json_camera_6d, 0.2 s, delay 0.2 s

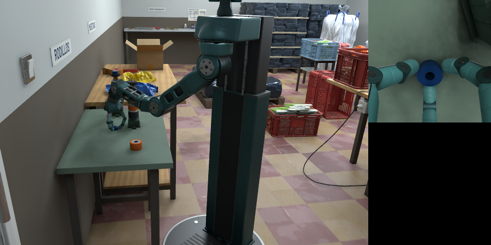R -371 22 1653, -2 93 36, 66 28 -69, 33, tips 0 -24 153, 23 13 152, -21 12 153. Base. Camera 636, 2 -93 -36
{"arm": {"position": [-0.371, 0.022, 1.653], "rotation": [0.748, -0.225, 0.624, 0.663, 0.279, -0.695], "gripper": 0.033, "thumb": [0.000, -0.024, 0.153], "index": [0.023, 0.013, 0.152], "middle": [-0.021, 0.012, 0.153]}, "base": [0.000, 0.000, 0.000]}

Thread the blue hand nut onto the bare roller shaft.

{"arm": {"position": [-0.371, 0.022, 1.653], "rotation": [0.748, -0.225, 0.624, 0.663, 0.279, -0.695], "gripper": 0.015, "thumb": [0.000, -0.017, 0.150], "index": [0.014, 0.008, 0.149], "middle": [-0.011, 0.006, 0.149]}, "base": [0.000, 0.000, 0.000]}
